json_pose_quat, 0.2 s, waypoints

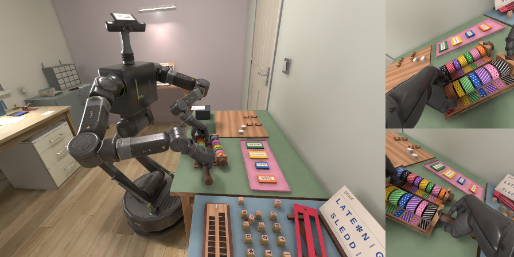R 507 -231 43, -11 25 -96, 91 42 0, 10, tips 15 30 124, 15 64 125, 7 45 63, -10 43 56, -22 41 51. L 426 -52 41, 8 -19 -98, -91 -41 0, 24, tips 15 -20 124, 15 -73 125, 6 -45 62, -10 -43 56, -22 -42 51. Base. Camera 699 -814 547, -34 82 -46, 93 35 -6
{"right": {"position": [0.507, -0.231, 0.043], "rotation": [0.117, -0.534, -0.834, -0.075], "gripper": 0.010, "thumb": [0.015, 0.030, 0.124], "index": [0.015, 0.064, 0.125], "middle": [0.007, 0.045, 0.063], "ring": [-0.010, 0.043, 0.056], "little": [-0.022, 0.041, 0.051]}, "left": {"position": [0.426, -0.052, 0.041], "rotation": [0.057, 0.836, -0.539, 0.088], "gripper": 0.024, "thumb": [0.015, -0.020, 0.124], "index": [0.015, -0.073, 0.125], "middle": [0.006, -0.045, 0.062], "ring": [-0.010, -0.043, 0.056], "little": [-0.022, -0.042, 0.051]}, "base": [0.000, 0.000, 0.000]}

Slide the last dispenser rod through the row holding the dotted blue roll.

{"right": {"position": [0.502, -0.223, 0.043], "rotation": [0.118, -0.534, -0.834, -0.075], "gripper": 0.000, "thumb": [0.017, 0.041, 0.121], "index": [0.017, 0.053, 0.122], "little": [-0.021, 0.041, 0.052]}, "left": {"position": [0.426, -0.053, 0.041], "gripper": 0.008, "thumb": [0.016, -0.032, 0.122], "index": [0.016, -0.062, 0.124], "middle": [0.006, -0.044, 0.063], "little": [-0.021, -0.041, 0.052]}, "base": [0.000, -0.001, 0.000]}
